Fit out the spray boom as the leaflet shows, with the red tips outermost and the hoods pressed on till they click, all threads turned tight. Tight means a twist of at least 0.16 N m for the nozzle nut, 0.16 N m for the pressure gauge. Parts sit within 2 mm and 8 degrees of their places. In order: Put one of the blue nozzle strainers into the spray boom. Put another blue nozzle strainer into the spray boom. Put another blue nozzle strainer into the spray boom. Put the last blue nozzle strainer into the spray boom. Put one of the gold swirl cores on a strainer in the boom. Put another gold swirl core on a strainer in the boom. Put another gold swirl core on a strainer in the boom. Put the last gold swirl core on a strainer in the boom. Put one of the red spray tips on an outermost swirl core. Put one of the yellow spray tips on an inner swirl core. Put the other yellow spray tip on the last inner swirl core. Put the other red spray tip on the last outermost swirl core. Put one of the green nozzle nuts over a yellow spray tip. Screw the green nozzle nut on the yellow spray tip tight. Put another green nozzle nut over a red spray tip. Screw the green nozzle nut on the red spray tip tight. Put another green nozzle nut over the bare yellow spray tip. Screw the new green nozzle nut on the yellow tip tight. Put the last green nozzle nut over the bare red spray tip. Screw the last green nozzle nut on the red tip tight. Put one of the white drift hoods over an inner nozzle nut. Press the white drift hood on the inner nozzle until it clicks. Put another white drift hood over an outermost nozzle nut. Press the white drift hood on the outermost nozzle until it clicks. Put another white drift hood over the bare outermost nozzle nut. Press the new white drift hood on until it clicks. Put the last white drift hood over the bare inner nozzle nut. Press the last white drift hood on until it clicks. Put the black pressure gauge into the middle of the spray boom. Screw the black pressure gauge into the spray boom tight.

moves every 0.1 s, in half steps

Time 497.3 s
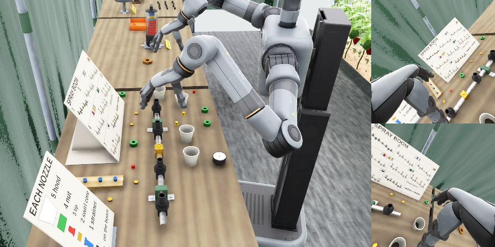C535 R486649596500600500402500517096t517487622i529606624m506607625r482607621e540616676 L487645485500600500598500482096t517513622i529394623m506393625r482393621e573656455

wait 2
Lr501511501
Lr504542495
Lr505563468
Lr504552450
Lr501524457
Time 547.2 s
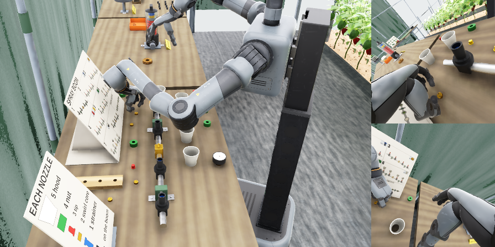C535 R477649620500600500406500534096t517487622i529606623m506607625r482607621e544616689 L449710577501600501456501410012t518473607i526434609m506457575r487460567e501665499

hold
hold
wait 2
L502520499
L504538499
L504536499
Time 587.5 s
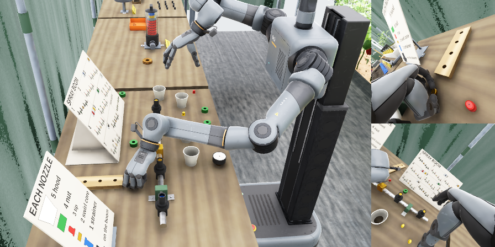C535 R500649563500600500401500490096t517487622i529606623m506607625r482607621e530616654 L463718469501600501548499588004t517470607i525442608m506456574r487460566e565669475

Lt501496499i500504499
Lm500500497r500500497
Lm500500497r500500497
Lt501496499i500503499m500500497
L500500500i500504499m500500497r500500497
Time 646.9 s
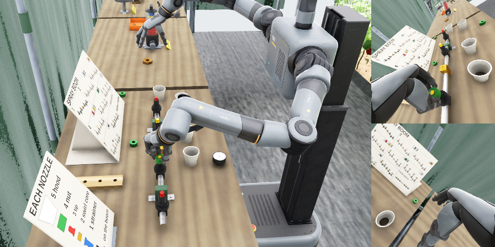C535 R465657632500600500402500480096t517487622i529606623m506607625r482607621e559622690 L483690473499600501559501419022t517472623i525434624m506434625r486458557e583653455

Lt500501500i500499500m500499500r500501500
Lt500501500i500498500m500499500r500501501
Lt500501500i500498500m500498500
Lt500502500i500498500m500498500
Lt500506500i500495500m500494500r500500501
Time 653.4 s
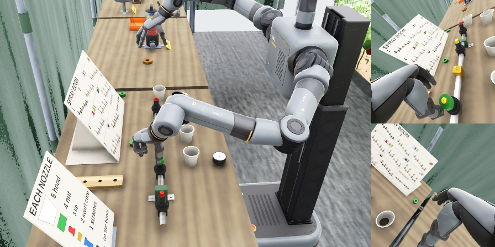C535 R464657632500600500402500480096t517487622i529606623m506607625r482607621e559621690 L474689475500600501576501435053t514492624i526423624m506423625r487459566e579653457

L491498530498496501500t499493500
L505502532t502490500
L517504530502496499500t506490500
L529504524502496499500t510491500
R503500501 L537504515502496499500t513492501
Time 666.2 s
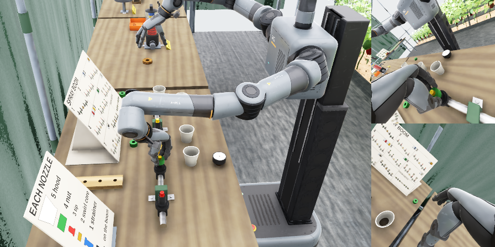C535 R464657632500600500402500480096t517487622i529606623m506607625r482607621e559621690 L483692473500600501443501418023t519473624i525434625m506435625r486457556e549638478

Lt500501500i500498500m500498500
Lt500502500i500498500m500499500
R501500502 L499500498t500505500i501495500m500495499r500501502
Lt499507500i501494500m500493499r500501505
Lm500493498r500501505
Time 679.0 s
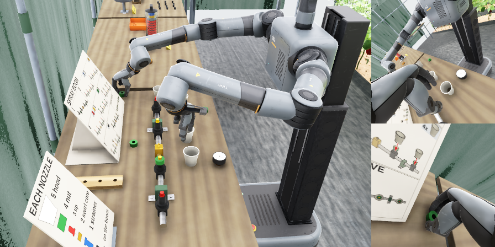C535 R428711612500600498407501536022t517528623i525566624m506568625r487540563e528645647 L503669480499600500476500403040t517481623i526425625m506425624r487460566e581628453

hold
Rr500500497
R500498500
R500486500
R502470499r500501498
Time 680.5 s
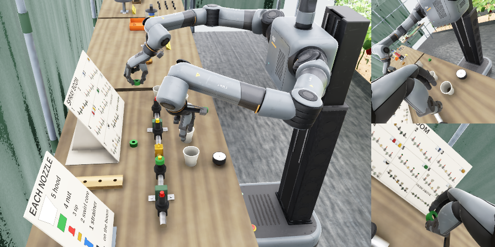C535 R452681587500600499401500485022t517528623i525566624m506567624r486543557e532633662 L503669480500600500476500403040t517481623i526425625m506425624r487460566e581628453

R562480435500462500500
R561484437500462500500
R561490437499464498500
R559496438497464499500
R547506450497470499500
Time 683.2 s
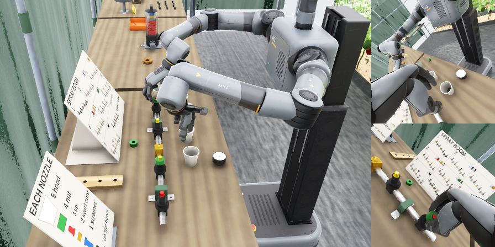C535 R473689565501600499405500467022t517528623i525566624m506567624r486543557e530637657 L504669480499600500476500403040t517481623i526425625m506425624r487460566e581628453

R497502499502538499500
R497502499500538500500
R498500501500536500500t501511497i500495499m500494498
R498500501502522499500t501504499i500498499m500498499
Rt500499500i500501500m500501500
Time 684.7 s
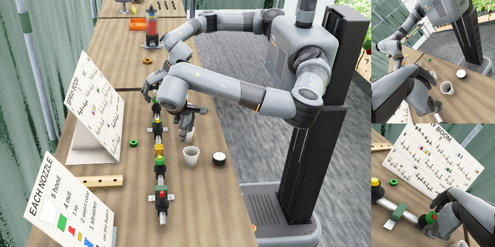C535 R473689565501600499400501498044t516516624i526576624m506577624r487540565e528637651 L503669480499600500476500403040t517481623i526425625m506425624r487460566e581627453

R491494503r500500501
R483488506500502500500
R477490493500500500500
R476496479
R470500481500498500500
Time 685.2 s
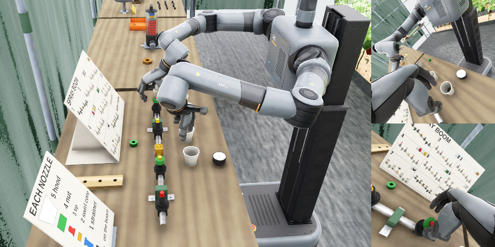C535 R469688563501600499400501498050t516511624i526577625m506577624r487540566e527636648 L504669480499600500476500403040t517481623i526425625m506425624r487460566e581627453

R466500488501496502500t501507500 L499500498
R465500503t501511500
R467502522500498500500t499513499
R478502535500496500500t497512499
R491502541t493509499
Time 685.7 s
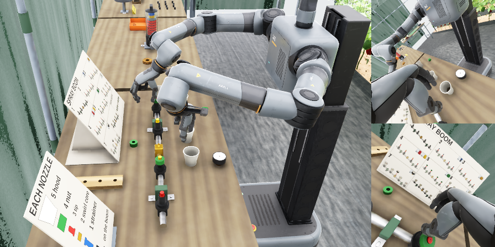C535 R462687563501600499400501495039t523521623i526577625m506577624r487540566e526636646 L504669479499600500476500403040t517481623i526425625m506425624r487460566e581627453

R507502540500496500500t491502499
R522502528t494497500 L499498504
R529500509501496502500t497495500 L500500500
R530500494500496500500t501494501
R525500481500496500500t503494501 L503502495
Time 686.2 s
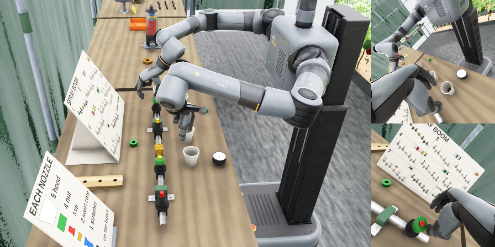C535 R466688569501600499400500492039t513522623i526577625m506577624r487540566e529636654 L503669480499600500476500403040t517481623i526425625m506425624r487460566e581628453

R521500470500496500500t504494501 L503500497500498500500
R510500461500496500500t506496501
R493498462500496500500t507500501
R479500469t507504500
R469500483500498500500t505507500
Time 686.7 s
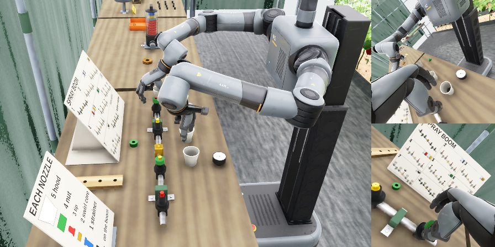C535 R468688561501600499401501488051t518509624i526577625m506577624r487540566e527636648 L504669480499600500477500403040t517481623i526425625m506425624r487460566e582627452

R465500501t503509499 L497500503
R468500519500498500500t500508499 L497500505
R481500530500498500500t497506499
R489500537500498500500t495505500
R505500539500496500500t493500501 L499498504500502500500
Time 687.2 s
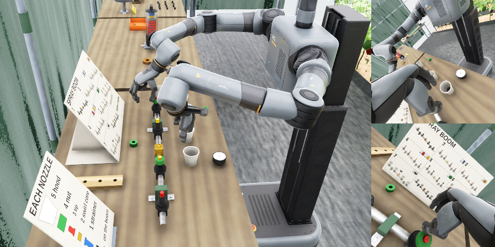C535 R461688564501600499401501486037t523524623i526577625m506577624r487540566e527636648 L503669479500600500477500403040t517481623i526425625m506425624r487460566e582627452

R520502533t492496501
R531502517500496500500t493491501
R534500499500496500500t495489501 L504498499
R521500493t498491500
R508500493t500493500 L503500495500498500500
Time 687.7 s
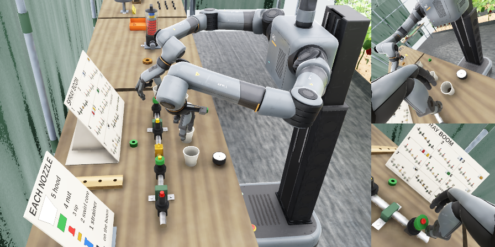C535 R467688569501600499401500484043t513517623i526577625m506577624r487540566e529636655 L503669481499600500476500403040t517481623i526425625m506425624r487460566e581628453

Rt502496500
hold
R501498497500498500500t504499501
R508498487t504500501e498508494
R515500476500498500500t504501500
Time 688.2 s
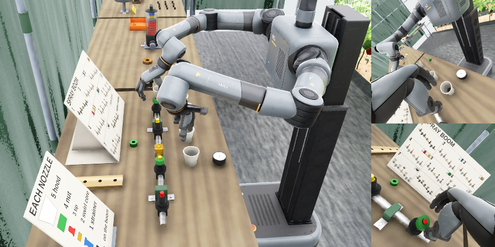C535 R468688567501600499402500483048t514512624i526577625m506577624r487540566e529637654 L503669480500600500476500403040t517481623i526425625m506425624r487460566e581628453

R509500470500498500500t504504500
R495498466500498500500t504505500
R481500475500498500500t503507500
R471502484500496500500t502509500 L498502501
R466502501t501510499 L497502503
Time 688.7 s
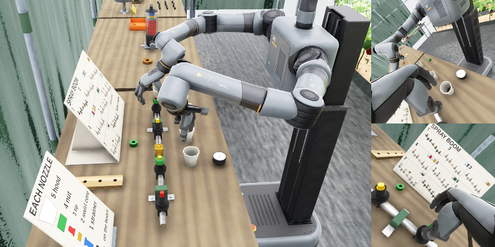C535 R467688560501600499402501479049t520511624i526577625m506577624r487540566e527637648 L504669480499600500477500403040t517481623i526425625m506425624r487460566e581628453

R465502516500498500500t499510499 L497500503
R474502528t496508499
R488502538501496502500t494504500
R503502539t493500500
R517502532500496500500t495496500 L501498504
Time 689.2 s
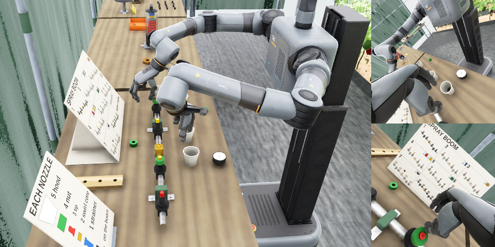C535 R462688566500600499403500477035t518525623i526577625m506577624r487540566e528637651 L503669480500600500477500403040t517481623i526425625m506425624r487460566e581628453

R529502516500496500500t496493501 L502500499
R532500500500496500500t498492501
R528500484t500493501
R523500473500496500500t502494500 L503500497
R513498464t504496500
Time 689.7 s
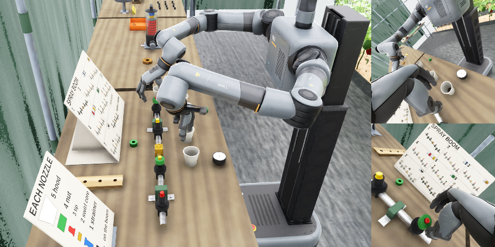C535 R469689566501600499403500474046t511514623i526577625m506577624r487540566e529637655 L503669480500600500476500403040t517481623i526425625m506425624r487460566e581628453

R498498463500498500500t506500500
R483498468500498500500t507503500
R472498480500496500500t506507500
R467500496t503510500
R466500512498498501500t500511500 L497500503
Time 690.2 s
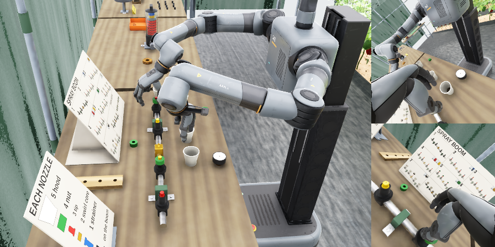C535 R466688559501600499404501471050t521510624i526577625m506577624r487540566e527638648 L504669479499600500477500403040t517481623i526425625m506425624r487460566e582628452

R471500527500498500500t497510500
R479500539501498502500t495508500
R494502544501496502500t493503500 L497498505
R513502538t491497500
R525502523500496500500t493492501 L501498504500502500500
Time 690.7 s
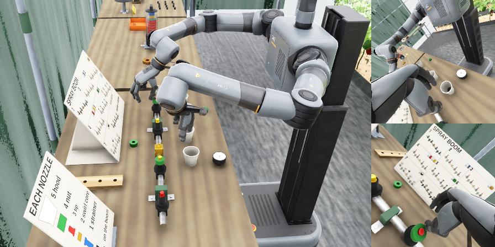C535 R463688566500600499405500469032t519528622i526577625m506577624r487540566e529638654 L503669480500600500477500403040t517481623i526425625m506425624r487460566e581628453

R533500504500496500500t494489501 L504498499
R532500487502496499500t498490501 L503500497500500500500
R525500475502496499500t500492500 L503500495
R514500466499496498500t503494500
R502498463t505498500 L501500497
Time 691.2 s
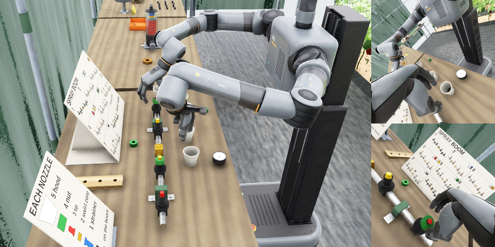C535 R469689564501600499406501465049t511511623i526577625m506577624r487540566e529638655 L503669480500600500476500403040t517481623i526425625m506425624r487460566e581628453

R487498468500498500500t506502500e490508470
R475498477501496502500t506506500 Le500494500
R465500491t504510500
R463500508498498501500t502512500
R469502525500498500500t498513500 L497502505
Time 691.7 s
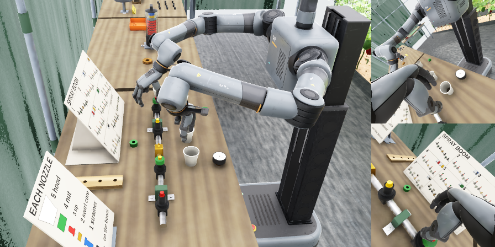C535 R465688558501600499407501463048t523512624i526577625m506577624r487540566e527639649 L504669479500600500476500403040t517481623i526425625m506425624r487460566e582627453

R477502537501498502500t495510500
R486502545501498502500t494511499
R493502549t489512499 L494500506
R491504543503498501500t484509499
R485504537t480505500 L495498510
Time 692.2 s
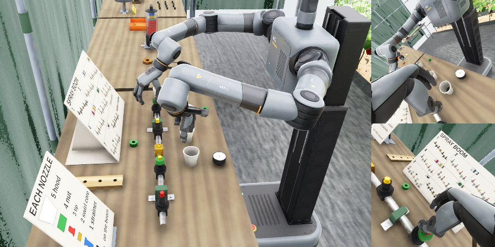C535 R466688562501600498408500461040t534521623i526577625m506577624r487540566e529639653 L504669479500600501476500403040t517481623i526425625m506425624r487460566e581628453

Rt478503500
Rt475501499
R482504536t473500499
R494504538504496501500t473499499
R507504538t474497499
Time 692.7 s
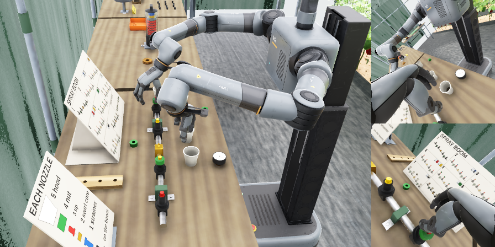C535 R467688561501600497408500461036t532524623i526577625m506577624r487540566e529639654 L504670479500600501476501403040t517481623i526425625m506425624r487460566e581628453

R513504532504494501500t474494499
R512504521t476488500
R503506509504494501500t477484501
R496508499t477480501
R480510490502494499500t482488498
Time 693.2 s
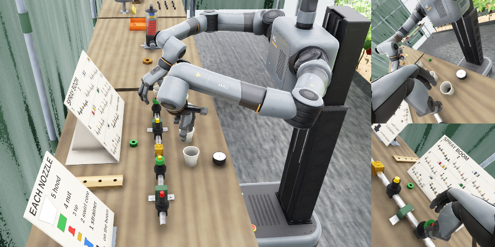C535 R471687561501600499409500459046t511514623i526577625m506577624r487540566e529638654 L504669481500600500476500403040t517481623i526425625m506425624r487460566e580628453

R471512482500494500500 L497502499
R465506484501494502500t498502499 L499502492
R464506493t501510501 L501502491
R469510508499496503500t506513501 L500502494
R475510521498496501500t508516501 L497502499
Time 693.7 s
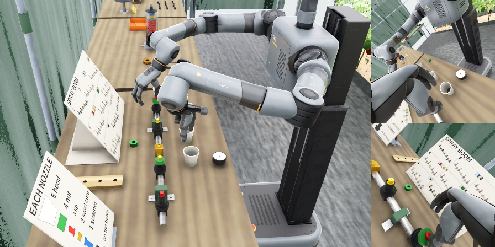C535 R464687560501600500411501455058t501502621i526577625m506577624r487540566e528639650 L504669480499600500476500403040t517481623i526425625m506425624r487460566e581627453

R487510530498496501500t511520501
R500512532499496503500t512520501e513512533 L494502502
R517508524t512514501
R528500514498498501500t511507501 L499498503
R533498497500498500500t509502501
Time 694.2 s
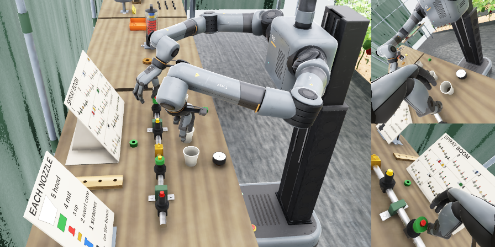C535 R465689566501600499412500452034t513527622i526577625m506577624r487540566e530640657 L503669480500600500476500403040t517481623i526425625m506425624r487460566e581627453

R532498481500498500500t509497501 L501500502
R524498464500496500500t510494501
R512498454498496501500t511497500 L504500492
R493498454498498501500t510504500
R476498468500498500500
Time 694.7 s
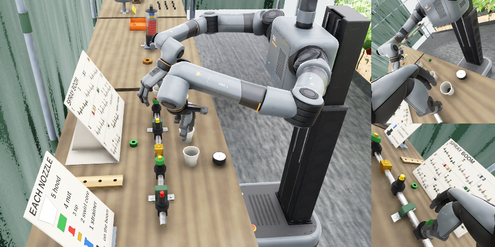C535 R470689559501600499414500449045t523515624i526577625m506577624r487540566e529640653 L504669480500600500476500403040t517481623i526425625m506425624r487460566e581627453

R468500488t501506500
R468500507500498500500t495500500 L497500505
R475498519t493498500 L500498506
R482500529500498500500t493496500 L499498504
R493502536500496500500t491493500
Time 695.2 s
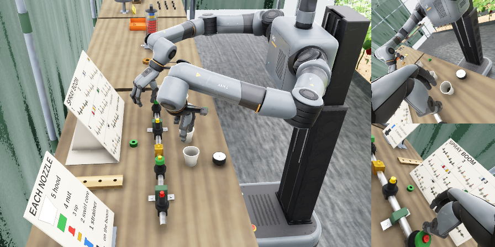C535 R463688559501600499415500447037t522524623i526577625m506577624r487540566e528640651 L503669480500600500476500403040t517481623i526425625m506425624r487460566e581627453

R507504538t492491500
R521504531500496500500t493487501
R533502516500496500500t497486501
R535500497500496500500t499491500 L506500498
R531498485t503500500 L503500495
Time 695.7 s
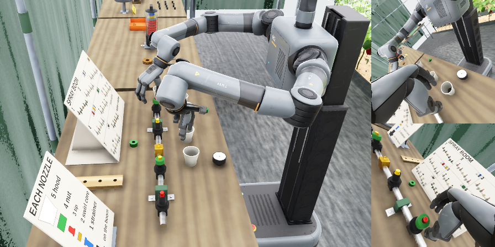C535 R468689566501600498417500445048t513512623i526577625m506577624r487540566e531640658 L503669481500600500476500403040t517481623i526425625m506425624r487460566e581628453

R526498483502498499500t504504500 L501502496
R520498489i500497500m500498500 L499500498
R516504503t502506500i500496500m500496500
R511512515t501505500
R505510515t500505500
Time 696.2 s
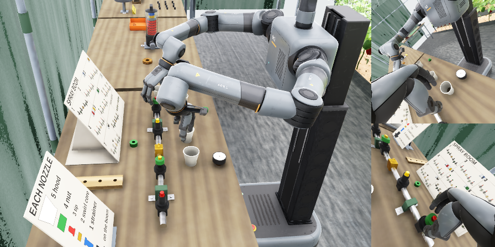C535 R473690564501600499417500444039t517518624i526573625m506574624r487540566e532640659 L503669480500600500476500403040t517481623i526425625m506425624r487460566e581627453

Rt500503500i500498500
Rt500507499i500496499m500496499r500500498
Rt500501500i500499500m500499500r500500501 L500500500
Ri500501500m500501500r500500501
R501500502m500502501 L499500503
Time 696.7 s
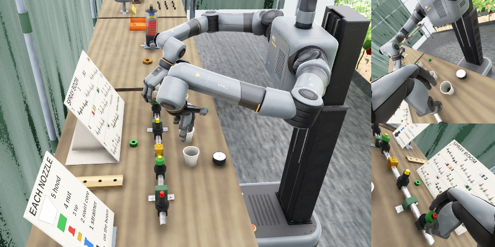C535 R473690565501600499417500444033t517522623i526571625m506572624r487540567e532640660 L503669480500600500476500403040t517481623i526425625m506425624r487460566e581627453

hold
Ri500501500
hold
R501502502
hold
hold
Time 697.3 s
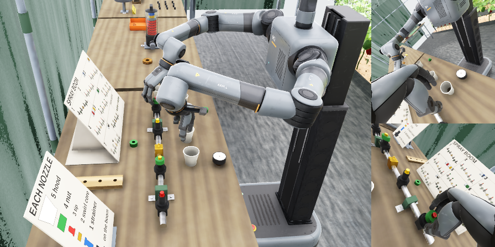C535 R473691566501600499417500444035t517521623i526573625m506573625r487540567e532640660 L503669480500600500476500403040t517481623i526425625m506425624r487460566e581628453

hold
Rt500505500i500495500m500495500
hold
Rt500505500i500495500m500494500
Rt500504500i500495500m500494500
Rt500504500i500499500m500494500
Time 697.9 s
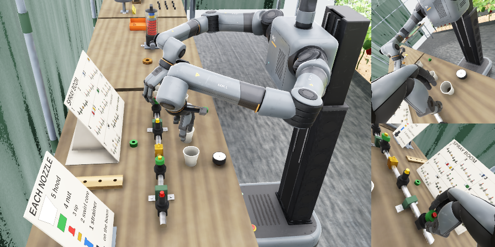C535 R473691566501600499417500444024t517526624i525568625m506566625r487540567e532640660 L503669480500600500476500403040t517481623i526425625m506425624r487460566e581628453

Rt500504499i500497499m500497499
Rt501516495i499492497m500493496r500500497
Rt503527490i499486496m500488494
Rt503529489i499485496m500486494r500500497
R500498500t503529489i499484495m500486494r500500497
Rr500500497
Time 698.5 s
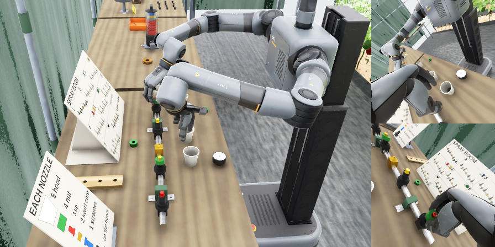C535 R473691566501600499417500444021t517528623i525566624m506565624r487540563e532640660 L503669480500600500476500403040t517481623i526425625m506425624r487460566e581628453

Rr500500497
Rm500486494r500500497
hold
Rr500501497
R500496500
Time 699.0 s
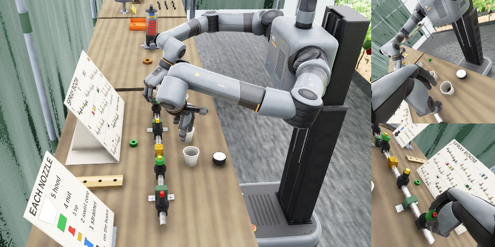C535 R473691566501600499417500444021t517528623i525566624m506565624r487541558e532640660 L503669480500600500476500403040t517481623i526425625m506425624r487460566e581628453

hold
Rr500501499
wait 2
R499496498500516500500
R499496498500532500500
R497496499500540500500
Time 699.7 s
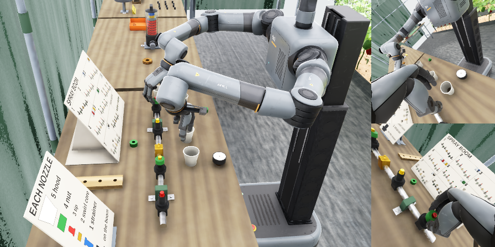C535 R473691565501600499410501457020t514528623i525565624m506565624r487542557e531640659 L503669480500600500476500403040t517481623i526425625m506425624r487460566e581628453

R498496501501540502500
R498496501501540502500t508530489i499487496r500501499
R497496503500540500500
R497496503500540500500t512530489m500484493e490504472
R497496503502542499500
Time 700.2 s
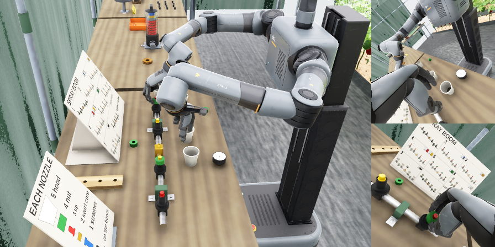C535 R473691565501600499400501492020t508528622i525563624m506566625r486543556e529639653 L503669480500600500476500403040t517481623i526425625m506425624r487460566e581627453

R497496505502542499500t516530489
R500496500500540500500m500487495
R499496498500542500500 L502500499
R499496496502540499500t516531489i499486496m500490496
R501496489500524500500t515531488i499486495m500495497 L501500497
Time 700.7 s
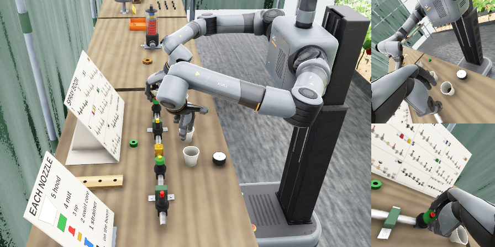C535 R473691567501600499404501528016t511529623i525565624m506558622r486543556e527639646 L503669481500600500476500403040t517481623i526425625m506425624r487460566e581627453

R498496488 L501502496
L500502494
hold
R497496486500500500500t513523492i499488496m500497499 L500502500t500502500i500498500m500498500
Rt505508499i500496499m500499500 L503504520
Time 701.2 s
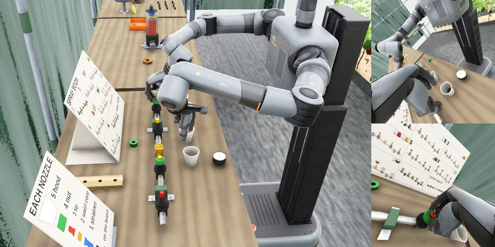C535 R473691567501600500404501529017t511529623i525565624m506559622r486543556e527639645 L504669481500600500476500403041t517482623i526425625m506424624r487460566e581627453

Rt500499500i500501500m500501500 L507506546
R498496488t501499500i500501500 L514512571i500499500
R499494490t502499500i500502500m500502500 L519516588
R501486491t502500499i500503500m500501499 L521520599
R501476496t503496500i501506500m500506500r500499502 L521522599
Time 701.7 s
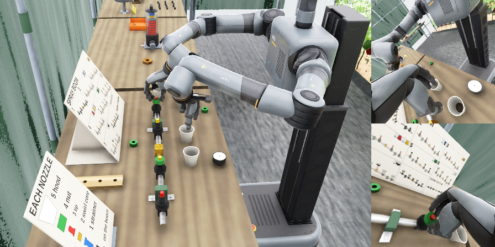C535 R472688565501600499404501529026t510524623i525568624m506564623r486543556e526638644 L509673504500600500476499403044t517483623i526423625m506423625r487460566e582628452

R497458505t505493500i501509500m500511500r500499505 L521524600e487508505
R496444518500498500500t506493500i501506500m500511501r500499505 L521522600e481510506
R488444544500496500500t504497500i500502500m500507501r500499505 L522522602502502499500e474514511
R478450571502494499500m500502501r500499505 L521524600
R471458584502492499500t501501501r500499505 L520526601
